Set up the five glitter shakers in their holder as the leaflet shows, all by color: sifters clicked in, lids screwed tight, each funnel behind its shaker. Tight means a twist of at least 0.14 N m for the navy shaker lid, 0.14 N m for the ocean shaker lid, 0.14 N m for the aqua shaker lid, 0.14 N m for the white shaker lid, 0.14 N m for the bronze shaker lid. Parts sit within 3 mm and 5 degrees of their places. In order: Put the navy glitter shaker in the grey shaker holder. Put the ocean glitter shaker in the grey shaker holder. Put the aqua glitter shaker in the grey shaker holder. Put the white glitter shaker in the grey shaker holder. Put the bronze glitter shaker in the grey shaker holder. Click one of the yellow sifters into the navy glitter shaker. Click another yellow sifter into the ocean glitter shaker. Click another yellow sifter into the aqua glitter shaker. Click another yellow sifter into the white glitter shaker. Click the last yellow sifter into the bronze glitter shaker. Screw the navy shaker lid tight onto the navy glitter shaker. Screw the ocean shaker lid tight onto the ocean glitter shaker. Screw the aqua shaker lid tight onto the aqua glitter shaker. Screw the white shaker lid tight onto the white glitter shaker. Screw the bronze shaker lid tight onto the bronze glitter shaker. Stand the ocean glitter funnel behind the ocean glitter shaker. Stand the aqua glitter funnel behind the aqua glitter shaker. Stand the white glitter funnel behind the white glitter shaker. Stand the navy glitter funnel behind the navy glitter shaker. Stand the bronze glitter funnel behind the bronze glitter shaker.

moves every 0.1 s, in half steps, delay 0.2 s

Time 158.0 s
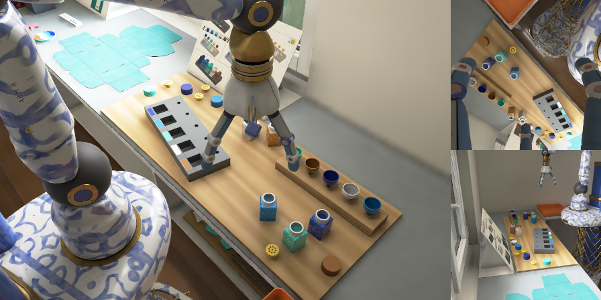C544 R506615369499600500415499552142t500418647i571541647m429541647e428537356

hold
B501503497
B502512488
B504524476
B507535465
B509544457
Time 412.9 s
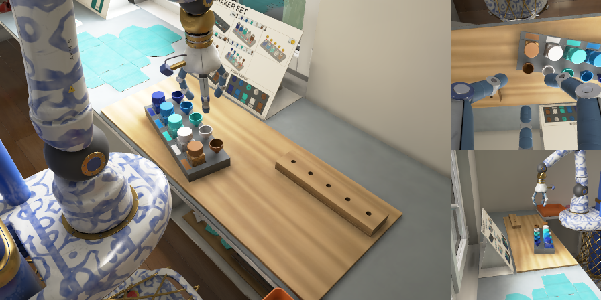C544 R483639438500600500488500599059t500462646i533519647m467519646e436537384

hold
hold
hold
hold
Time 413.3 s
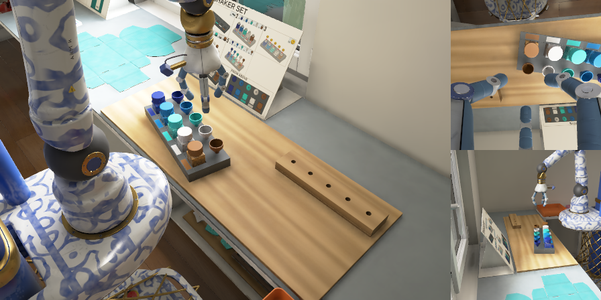C544 R483639438500600500488500599059t500462646i533519647m467519646e436537385

hold
hold
hold
hold
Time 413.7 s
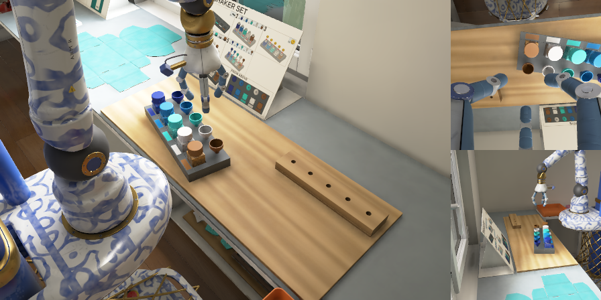C544 R483639438500600500488500599059t500462646i533519647m467519646e436537385

done
